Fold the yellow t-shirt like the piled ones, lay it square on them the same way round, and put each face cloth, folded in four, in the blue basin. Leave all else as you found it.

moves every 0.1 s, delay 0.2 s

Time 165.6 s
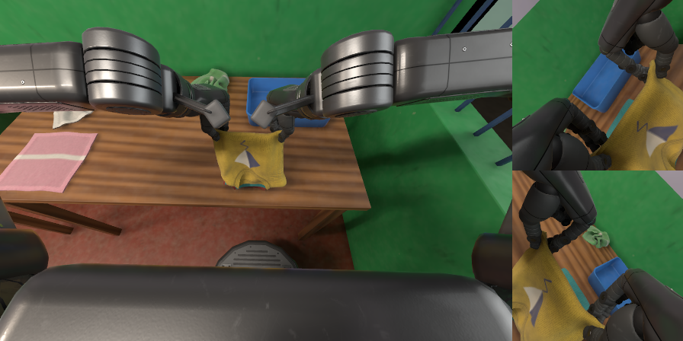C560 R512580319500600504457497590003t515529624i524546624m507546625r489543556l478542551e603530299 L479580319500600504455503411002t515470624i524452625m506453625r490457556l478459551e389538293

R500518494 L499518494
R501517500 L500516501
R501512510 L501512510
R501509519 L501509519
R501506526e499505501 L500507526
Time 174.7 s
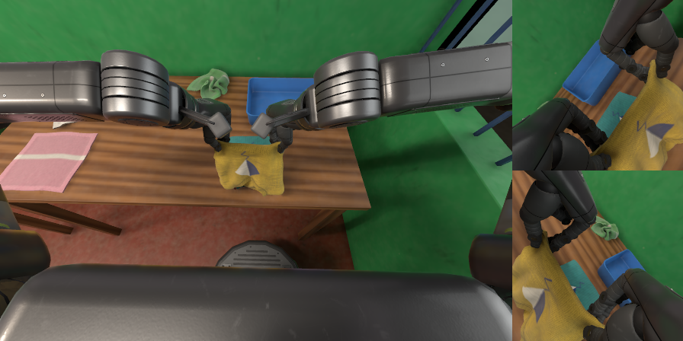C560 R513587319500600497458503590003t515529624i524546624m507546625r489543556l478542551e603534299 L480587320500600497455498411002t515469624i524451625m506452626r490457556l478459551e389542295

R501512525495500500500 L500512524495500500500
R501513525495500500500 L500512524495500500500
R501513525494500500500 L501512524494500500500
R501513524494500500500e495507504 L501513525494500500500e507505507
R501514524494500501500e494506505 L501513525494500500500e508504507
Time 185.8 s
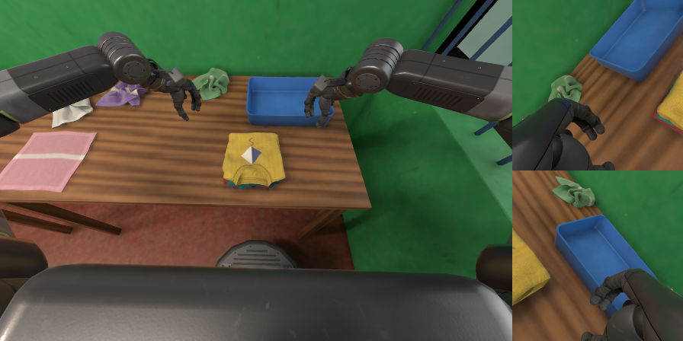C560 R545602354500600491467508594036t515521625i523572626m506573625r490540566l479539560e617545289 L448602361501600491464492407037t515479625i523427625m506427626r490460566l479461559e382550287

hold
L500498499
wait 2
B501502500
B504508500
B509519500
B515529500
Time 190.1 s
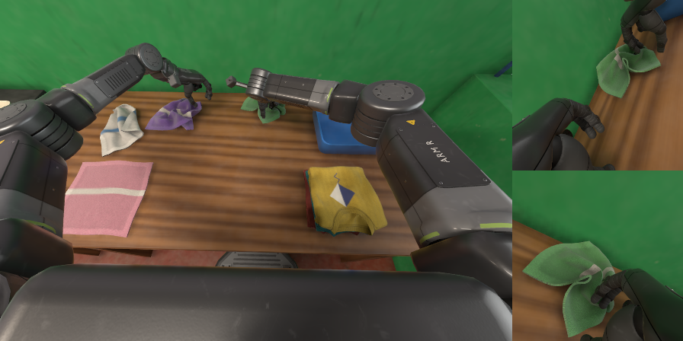C560 R510627390502600506536493593043t515518625i523575626m506576625r490540566l479539560e560562314 L448617393505600505429507430043t515482625i523424625m506424626r490460566l479461559e402564302

hold
hold
hold
L501497500
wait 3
R501501499
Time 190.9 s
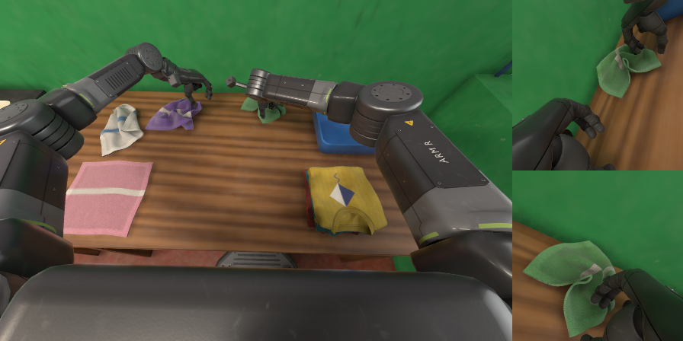C560 R510627390502600507536493593043t515518625i523575626m506576625r490540566l479539560e560562314 L448617393505600505429507430043t515482625i523424625m506424626r490460566l479461559e402564303

R501504499
R501510499
R502513500
R502515500
R501516499
R501516499e493507499
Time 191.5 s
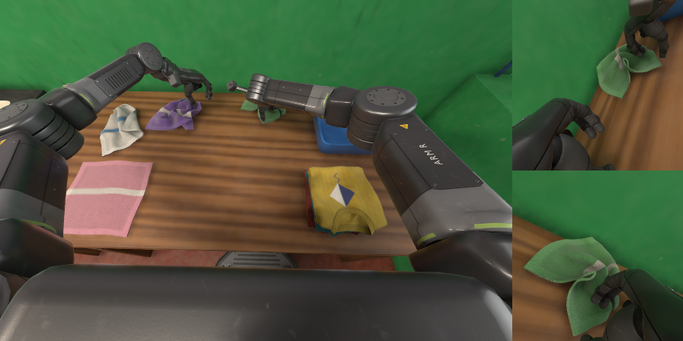C560 R510631391502600507536493593043t515518625i523575626m506576625r490540566l479539560e559564314 L448617393505600505429507430043t515482625i523424625m506424626r490460566l479461559e402564303

R501515499
R501511500
R501508499
hold
hold
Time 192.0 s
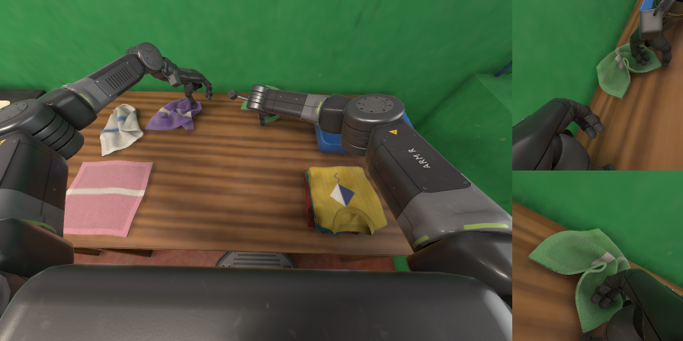C560 R510638391502600507536493593043t515518625i523575626m506576625r490540566l479539560e557568313 L448617393505600505429507430043t515482625i523424625m506424626r490460566l479461559e402564303

hold
hold
Rt500505500i500496500m500496500
Rt500506500i500495500m500495500
Ri500495500
R502502499t501506500i500494500m500495500
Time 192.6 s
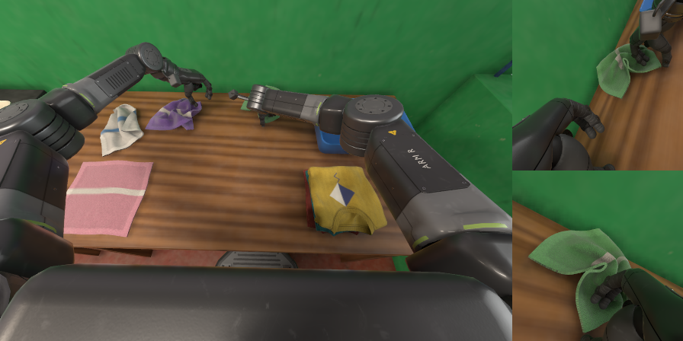C560 R510639391502600506536493593039t514519625i523573626m506573625r490540566l479539560e557568313 L448617394505600505429507430043t515482625i523424625m506424626r490460566l479461559e402564303

Rt501506500i500494500m500495500
Ri500494500m500495500
Rt500506500i500494500m500495500
Rt500507500i500494500m500495500
Ri500494499m500495500
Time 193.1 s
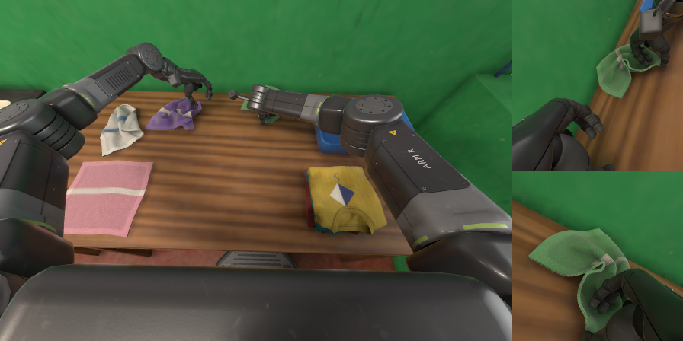C560 R510639391502600506536493593027t515523625i524565626m506566625r490540566l479539560e557568313 L448617394505600505429507430043t515482625i523424625m506424626r490460566l479461559e402564303

Rt500508499i500493499m500495500
Rt500508499i500494500m500495500
Rt500508499m500495500
Ri500495500m500495500
Rt500505500i500494500m500495500
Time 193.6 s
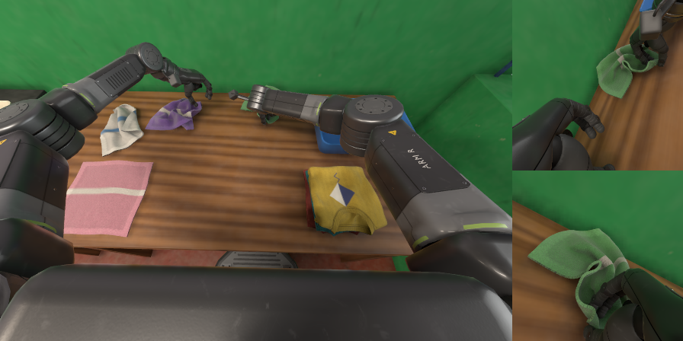C560 R510639391502600507536493593011t515532624i524556626m506559625r490540566l479539560e557568313 L448617394505600505429507430043t515482625i523424625m506424626r490460566l479461559e402564303

Rt500504500i500493499m500495500
Rt500505500i500493499m500494500
Rt500507499i499494498m500494499
Rt500505499i499497499m500497499
Rt502519493i497490496m499490495r500500498l500501498
Rt504532486i495484493m498485491r500500497l501500497
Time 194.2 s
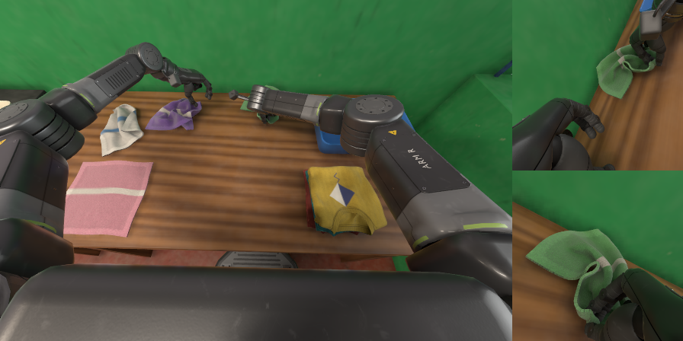C560 R510638391502600507536492593003t515535625i525551626m507555626r490540566l478539560e557568313 L448617393505600505429507430043t515482625i523424625m506424626r490460566l479461559e402564303

Rt505538481i493481491m498481489
Rr500500497l501501497
Ri497480491r500500497l501501497
Ri494481491
Rr500500497l500500498
Rl500500498
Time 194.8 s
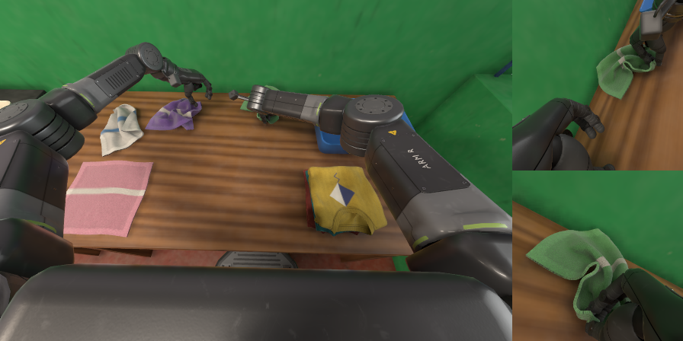C560 R510639391502600507536493593001t515536625i524549625m506554626r490540561l479540554e557568313 L448617393505600505429507430043t515482625i523424625m506424626r490460566l479461559e402564303

Rr500501497l500500498
R501501498l500501498
R501497497499498500500r500501498
R502493495499497500500l500501499
R504486492499496500500m499481489r499501499l500501499
R506481490498495501500
R507480487498493501500r500501499
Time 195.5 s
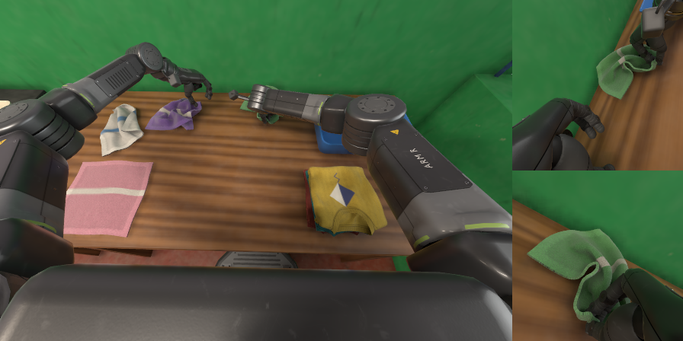C560 R511637390502600506533493594001t515536625i524549625m506554626r490541557l478541552e560567313 L448617393505600505429507430043t515482625i523424625m506424626r490460566l479461559e402564303

R508482485498492501500r500501499
R509485483498491501500
R509488481498490501500r500501499e527488497
R509490478498489500500
R510491476498490500500
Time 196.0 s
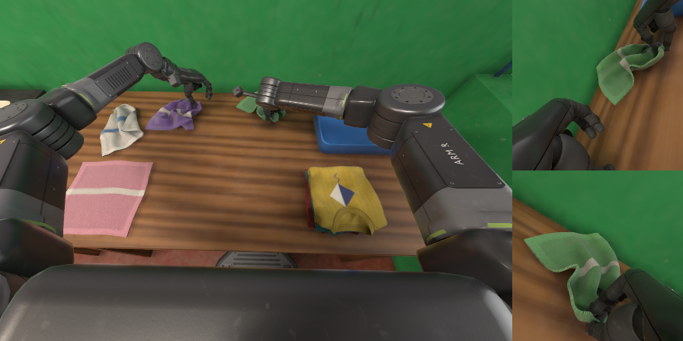C560 R513630384501600503522496597001t515536625i524549625m505554626r490542556l478542551e571562313 L448617393505600505429507430043t515482625i523424625m506424626r490460566l479461559e402564303

R510492476498491500500
R509495478499492500500
R507497481499493500500
R506498486499495501500
R504498491499497501500
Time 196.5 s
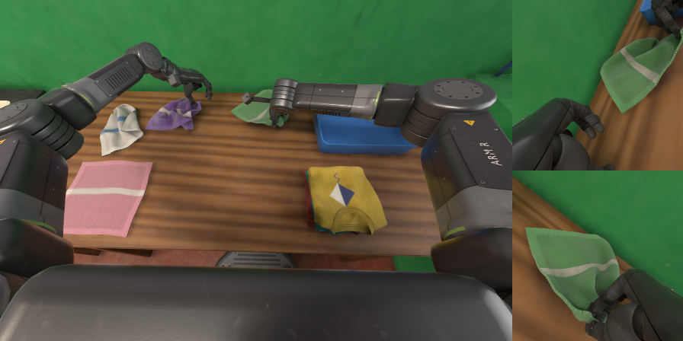C560 R518626372500600501505499600000t515536625i524549625m505553626r490543556l478542551e585558309 L448616393505600505429507430043t515482625i523424625m506424626r490460566l479461559e401564303

hold
hold
hold
hold
hold
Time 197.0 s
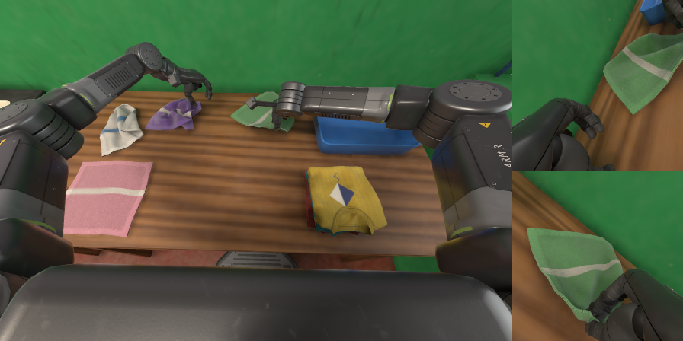C560 R519626370500600500501500600000t515536625i524549625m505553626r490543556l478542551e588558309 L448616393505600505429507430043t515482625i523424625m506424626r490460566l479461559e401564303

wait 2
R500500495500499500500 L500499495500501500500
R498500489500498500500 L499499491e493497496
R497501479500497500500e505498498 L498500484500502500500
R496502472500496500500 L497500479500503500500
R495502468500495500500 L497500476500504500500
R495503467500494500500 L497500476500503500500
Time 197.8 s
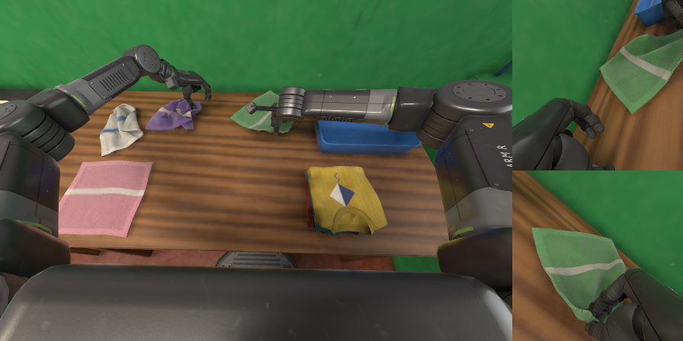C560 R518626363500600500498500600000t515536625i524549625m505553626r490543556l478542551e590557308 L447617388505600505427507432043t515482625i523424625m506424626r490460566l479461559e397563299

R495503468500494500500 L497500476500503500500
R496503469500495500500e506501497 L497501477500503500500
R497502475500496500500 L498501481500503500500
R498500483500497500500 L499500487500502500500
R499500491 L500499493
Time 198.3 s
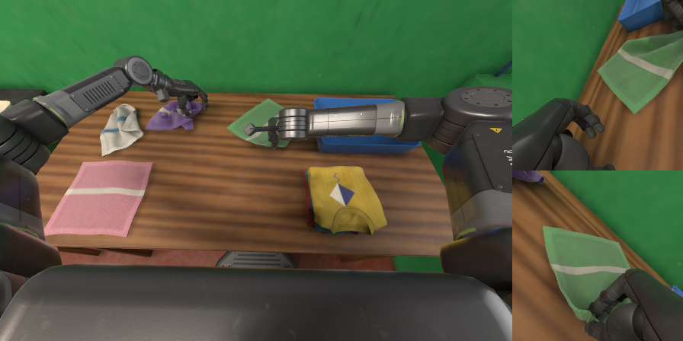C560 R515628348500600501489499599000t515536625i524549625m505553626r490543556l478542551e593558306 L446618378505600505423507436043t515482625i523424625m506424626r490460566l479461559e389563293

R500500496
R500499499499500500500
R500499499
hold
hold
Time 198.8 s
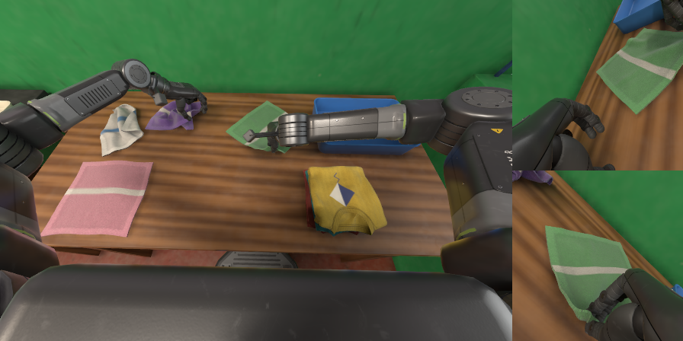C560 R515628346500600500488500599000t515536625i524549625m505553626r490543556l478542551e593559306 L445618376505600505423507437043t515482625i523424625m506424626r490460566l479461559e388563292

hold
L506499499500502500500
L511499499500505500500
L518501499500508500500
L523502499500511500500
L527504499500513500500
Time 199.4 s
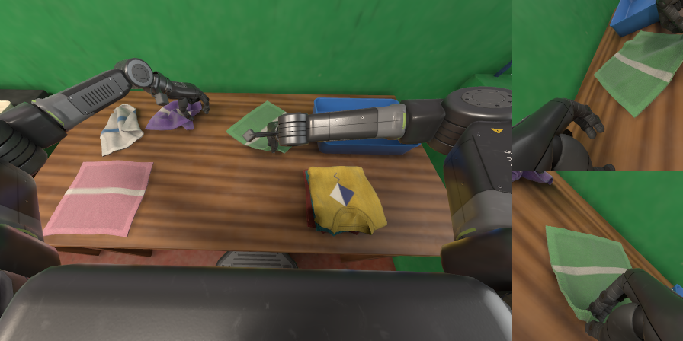C560 R515628346500600500488500599000t515536625i524549625m505553626r490543556l478542551e594559306 L449618376506600504419507442043t515482625i523424625m506424626r490460566l479461559e390564294

L529506499500514500500
L529509499500515500500e522505516
L528509499500515500500e523505515
L527510499501515500500
L526511498501515500500
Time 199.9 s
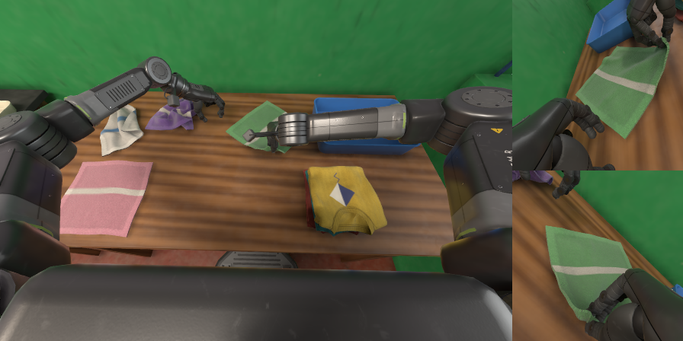C560 R515628346500600500488500599000t515536625i524549625m505553626r490543556l478542551e593559306 L462622376507600502408507462043t515482625i523424625m506424626r490460566l479461559e399567301

R501499499 L523513498500514500500
L520514499500512500500
L515513499500510500500
L511509499500507500500
L506504498
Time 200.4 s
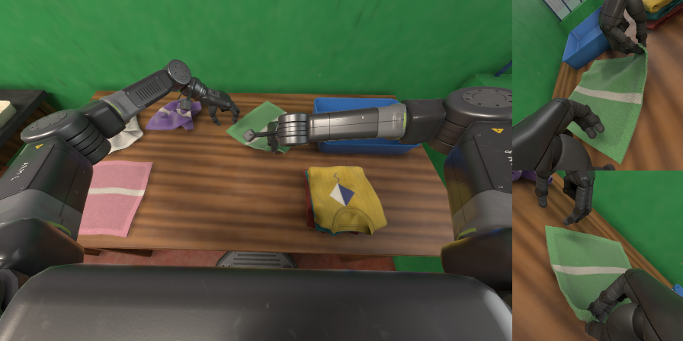C560 R515628346500600500488500599000t515536625i524549625m505553626r490543556l478542551e593559306 L473629376507600501402508484043t515482625i523424625m506424626r490460566l479461559e411572306

hold
L500499499
hold
hold
hold
L500501499
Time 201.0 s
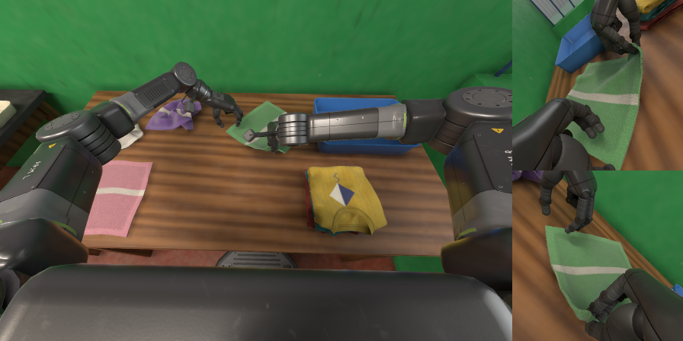C560 R515628346500600500488500599000t515536625i524549625m505553626r490543556l478542551e593559306 L474630376507600501401508487043t515482625i523424625m506424626r490460566l479461559e413573307

L500504499
L500509500
L500512500
L501513500
L500513500
L500511500
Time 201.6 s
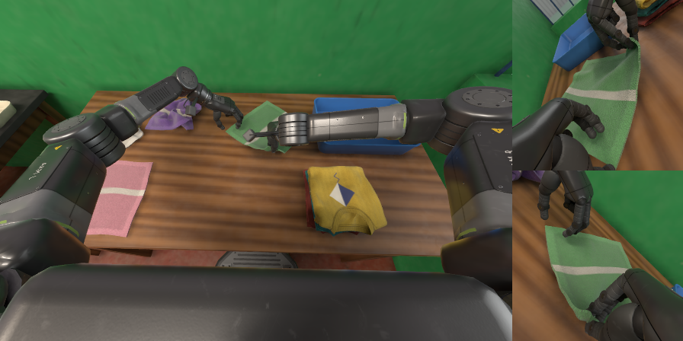C560 R515628346500600500488500599000t515536625i524549625m505553626r490543556l478542551e593559306 L474635376508600501401508487043t515482625i523424625m506424626r490460566l479461559e415575307

L500507499
L501503499
hold
L500500499500501501500
hold
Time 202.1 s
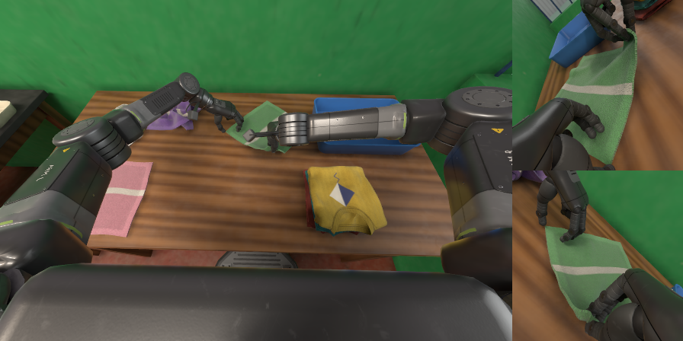C560 R515628346500600500488500599000t515536625i524549625m505553626r490543556l478542551e593559306 L474638377507600501401508487043t515483625i523424625m506425626r490460566l479461559e416577307

hold
hold
Lt500494500i500505500m500506500
hold
Lm500506500
Lt500495499i500505500m500506499
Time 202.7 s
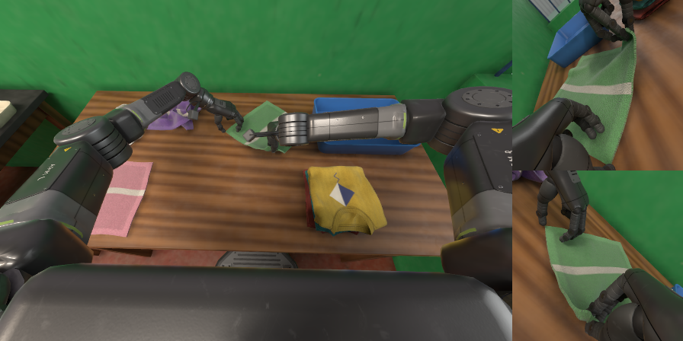C560 R515628346500600500488500599000t515536625i524549625m505553626r490543556l478542551e593559306 L474638376507600501401507488036t515479625i523428625m506428626r490460566l479461559e417577307

Lt500495499m500506499
Lt500495500i500505500m500506500
Li500505500m500505500
Lt499497500i500505500m500505500
Lt499496500i500505500m500506500
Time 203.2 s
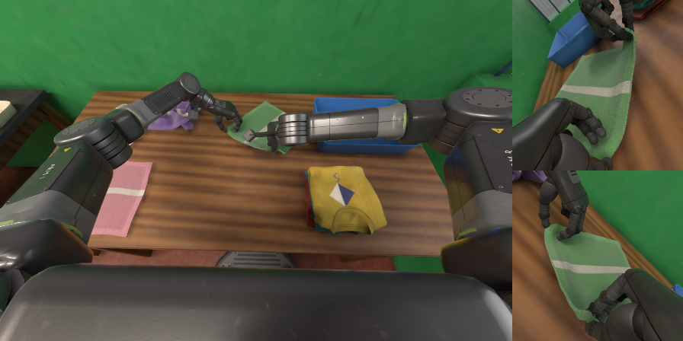C560 R515628346500600500488500599000t515536625i524549625m505553626r490543556l478542551e593559306 L474639376507600501401507488024t516473624i523433625m506435625r490460566l479461559e417577307

Lt500495500i500505500m500505500
Lt500496500i500505500m500505500
Lt500495500i500505500m500506500
Lt500495500i500506500m500506500
Li500506500m500506500
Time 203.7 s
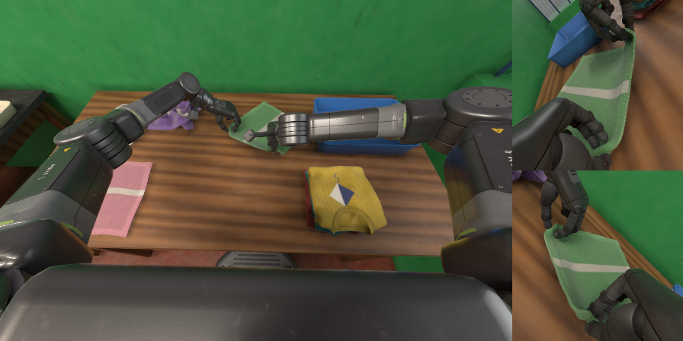C560 R515628346500600500488500599000t515536625i524549625m505553626r490543556l478542551e593559306 L474638376507600501401507488011t515468624i524441626m506443626r490460566l479461559e417577307

Lt500495500i500507500m500507499
Lt500494500i500507499m500507499
Li500508498m500502499
Lt500496499i499505499m500504499
Lt501482494i497510497m499510495r500500499l500500499
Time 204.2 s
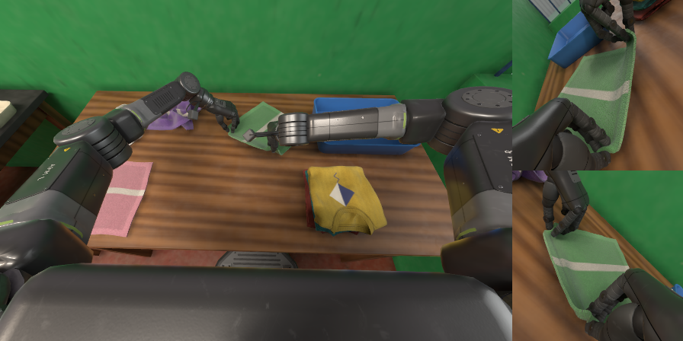C560 R515628346500600500488500599000t515536625i524549625m505553626r490543556l478542551e593559306 L474638377507600501401507488002t515465626i525448626m507447627r490460566l479461559e417577307

Lt503470486i494515493m498517491r500500497l500500498
Lt505461480i493519491m497520488l501500497
Li495520490r500500497
Lt507462481i498521490r500500497l501499497
Li494519491r500500497
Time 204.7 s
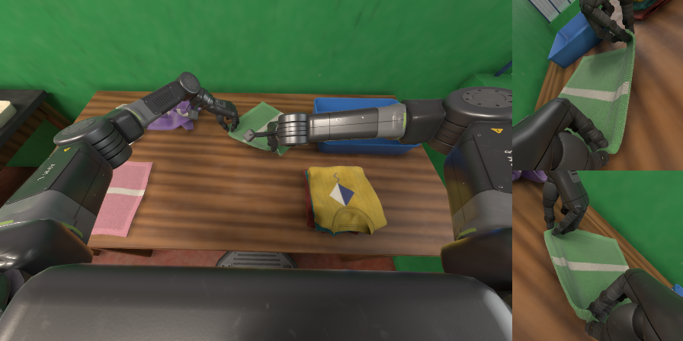C560 R515628346500600500488500599000t515536625i524549625m505553626r490543556l478542551e593559306 L474638376507600501401507488000t514463625i524449626m506449626r490460563l479461557e417577307

Lr500500497l500500498
Lr500500497l500500498
Ll500500498
L499500498500499500500r500499497l500499498
R501499498500498500500 L497496495500498500500
R502500497500496500500 L494491492500496501500l500499499
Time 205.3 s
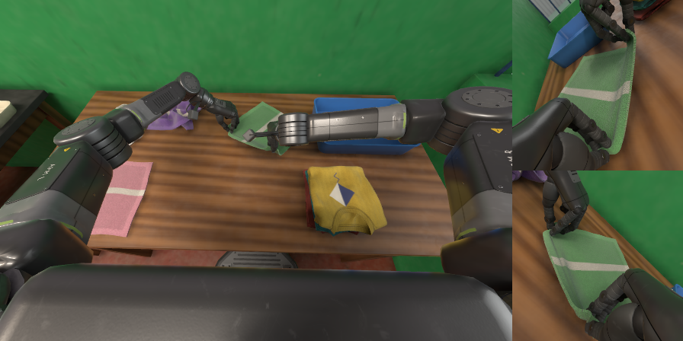C560 R515628346500600500488500599000t515536625i524549625m505553626r490543556l478542551e593559306 L474638376507600501401507487000t514463625i525451625m507449626r490460558l479460553e416577307

R503500496501495500500 L491483488500493502500r499499499l500499499e473488492
R503500494501493500500 L489478484500490502500e467483489
R503500492500492500500 L488480479500488502500r500499499l500499499
R501500490500490500500 L487486475500487502500r500498499
R500501488500490500500 L487491472500488501500
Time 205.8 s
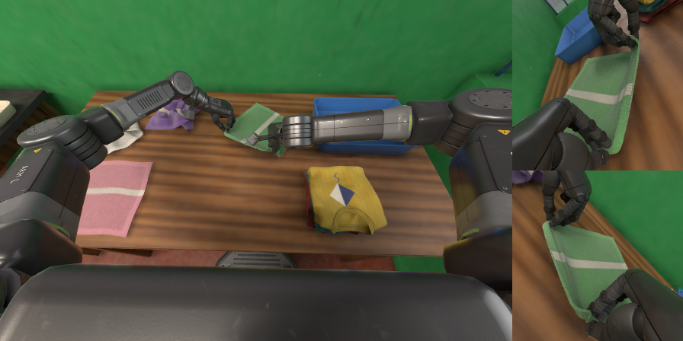C560 R516629344500600500478499598000t515536625i524550625m505553625r490543556l478542551e596558304 L470632370504600501403504475000t514463625i525451625m507449626r490458556l478459551e403571302

R499501487500490500500 L486495470499488501500
R497500484500490500500 L486496468499489501500
R496500483500489500500e504496498 L486497466499489501500
R496500481500489499500 L487497465500489501500t506463481
R497500480500490499500 L488497464500488501500e476488476
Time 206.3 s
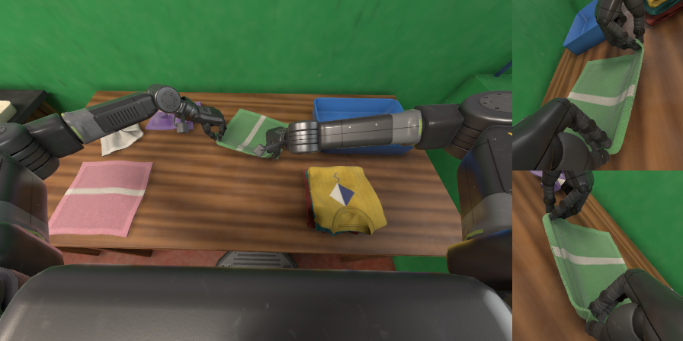C560 R514629338499600501462499592000t516536625i524550626m505553625r490543556l478542551e599558303 L464629355502600501410502456000t514463625i525451625m507448626r490457556l478458551e388567291

R498500479499490500500 L490498464499488502500
R499500479499490500500 L492498464499489502500
R500500479500491500500 L494499465499491501500
R501501478500493500500 L496500465500492501500
R501502477500494500500 L497501464500493501500
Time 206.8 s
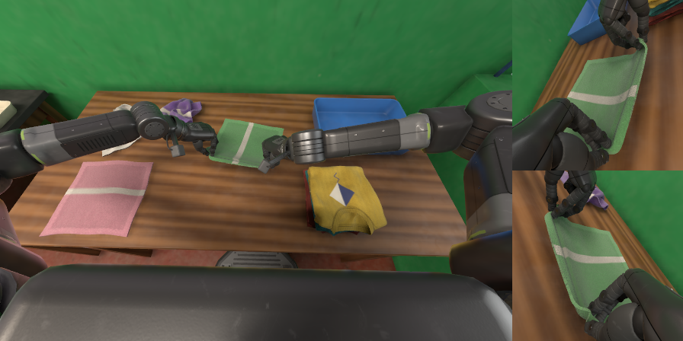C560 R512629329500600500447499585000t516536625i525550626m505552625r490543556l478542551e602557302 L460629338501600500420501440000t514463625i525451625m507448626r490457556l478458551e378563280

R501502476500494499500 L497501464500493501500
R502503474500494499500e505502497 L497502464500494500500
R502503474500494500500e504501497 L497503464500494500500
R502503475500495500500 L498503467500494501500
R501503477499495500500 L498503470500495501500
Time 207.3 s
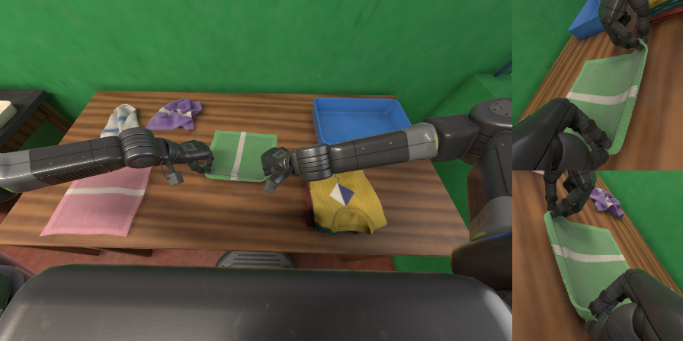C560 R512630317499600501439499579000t516536625i525550626m505552625r490543556l478542551e604559300 L459630321501600501427501431000t513463625i525451625m507448626r490457556l478458551e372564269

R501503481499496499500 L499503476500496501500
R501502486500497499500 L499502483499497501500
L499501491
R502500497 L499500497500499501500
hold
